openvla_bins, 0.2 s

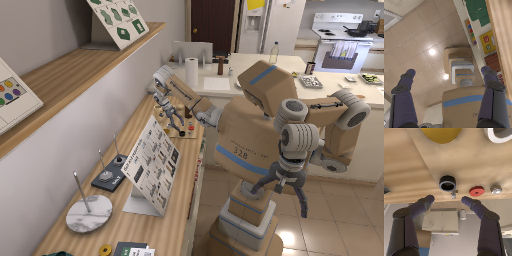R -74 -9 1498, 51 80 33, 32 -53 78, 53, tips 0 -35 146, 0 35 146. L 253 217 683, 0 83 56, -83 -31 45, 126, tips 0 75 146, 0 -74 147. Base. Camera 902, 1 -83 -56

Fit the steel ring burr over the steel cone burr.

127 128 128 128 128 128 108 128 128 128 128 128 128 128 128 128 128 128 128 255 128 128 128 128 128 128 128 128 128
